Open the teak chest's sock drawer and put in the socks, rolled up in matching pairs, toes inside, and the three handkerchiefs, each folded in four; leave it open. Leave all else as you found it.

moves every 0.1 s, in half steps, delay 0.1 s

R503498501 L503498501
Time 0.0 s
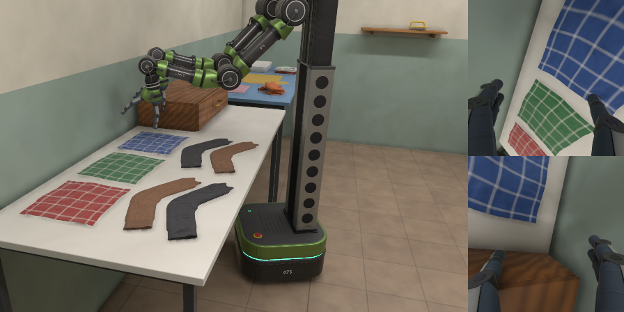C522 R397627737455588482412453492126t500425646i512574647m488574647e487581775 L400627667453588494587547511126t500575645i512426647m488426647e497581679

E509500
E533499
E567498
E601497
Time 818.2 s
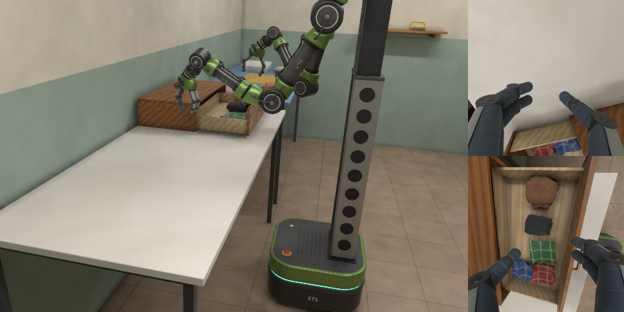C522 R529597817480598507598520492080t500451646i512548647m488548647e598607767 L451617675500600500419500559041t500530646i512471647m488472647e543598651

R548492591496528507500
R544492584496524507500t500497500i500503500
R536496568497520505500
R528496549499514504500
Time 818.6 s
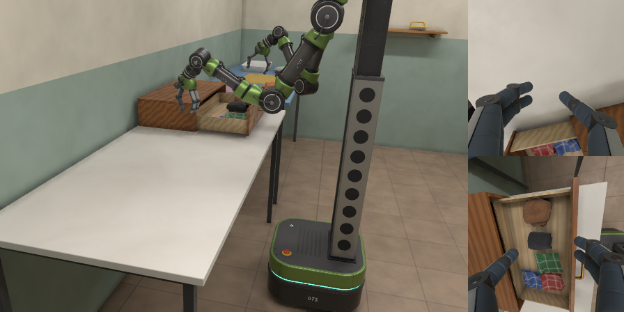C522 R537596833476597507594525476088t500447646i512552647m488552647e599606772 L451617675500600500419500559041t500530646i512471647m488472647e543598651

R517498529500510502500
hold
R505498503500502500500
hold
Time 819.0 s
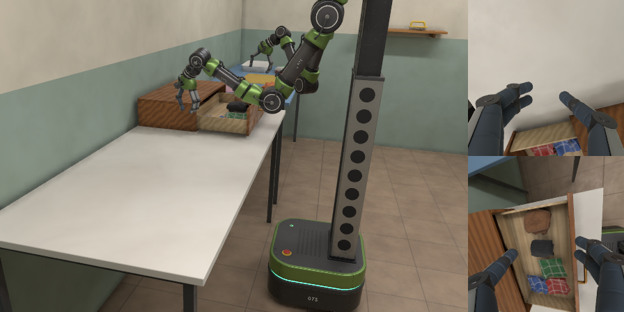C522 R540596840475597508592526470089t500446646i512553647m488552647e600606775 L451617675500600500419500559041t500530646i512471647m488472647e543598651

hold
R501498498
hold
hold
R501498496
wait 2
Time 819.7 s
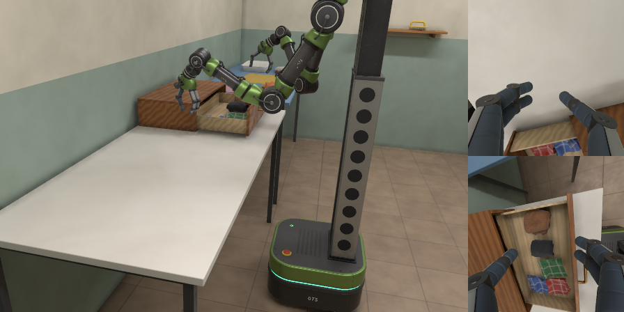C522 R540596840475597508592526469089t500446646i512553647m488552647e600606775 L451617675500600500419500559041t500530646i512471647m488472647e543598651

hold
hold
hold
hold
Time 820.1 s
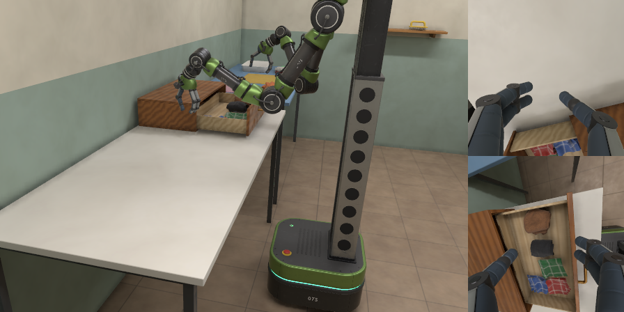C522 R540596840475597508592526469089t500446646i512553647m488552647e600606775 L451617675500600500419500559041t500530646i512471647m488472647e543598651

hold
hold
hold
hold
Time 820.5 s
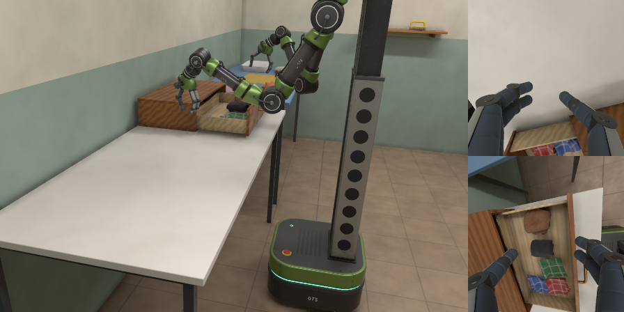C522 R540596840475597508592526469089t500446646i512553647m488552647e600606775 L451617675500600500419500559041t500530646i512471647m488472647e543598651

done
